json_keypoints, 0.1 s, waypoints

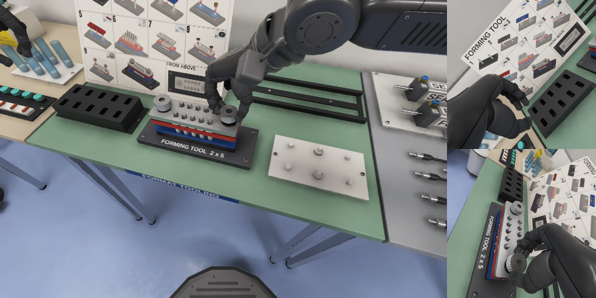R 453 -9 110, 0 -1 -100, 60 80 -1, 28, tips 15 21 124, 24 64 125, 6 63 125, -10 42 56, -22 42 51. L 530 393 181, 7 -4 -100, -84 53 -8, 18, tips 15 -30 125, 24 -63 126, 6 -63 125, -10 -40 66, -21 -39 60. Camera 161 1 393, 58 0 -82, 0 -100 0
{"right": {"points": [453.1, -7.8, 230.0, 438.9, -27.9, 110.2, 467.5, 10.7, 109.9], "thumb": [15.1, 20.7, 124.4], "index": [24.2, 63.9, 125.1], "middle": [6.4, 63.5, 125.2], "ring": [-10.4, 42.2, 56.1], "little": [-21.8, 41.8, 51.2]}, "left": {"points": [521.6, 397.4, 300.8, 513.7, 402.7, 179.7, 545.8, 382.5, 182.7], "thumb": [15.0, -30.3, 124.7], "index": [24.0, -63.4, 125.7], "middle": [6.4, -63.3, 125.4], "ring": [-9.8, -40.0, 66.1], "little": [-21.1, -39.0, 59.5]}}

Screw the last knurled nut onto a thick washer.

{"right": {"points": [453.9, -8.6, 230.0, 438.5, -17.1, 110.1, 468.3, -2.0, 109.9], "thumb": [15.9, 36.0, 121.5], "index": [23.1, 55.6, 123.5], "middle": [6.1, 56.2, 122.4], "ring": [-10.6, 42.4, 55.7], "little": [-21.0, 41.0, 52.0]}, "left": {"points": [522.2, 397.3, 300.5, 514.2, 402.5, 179.3, 546.8, 381.9, 182.5], "thumb": [15.1, -29.7, 124.0], "index": [23.5, -64.4, 125.9], "middle": [6.6, -64.1, 125.3], "little": [-21.8, -39.2, 59.1]}}
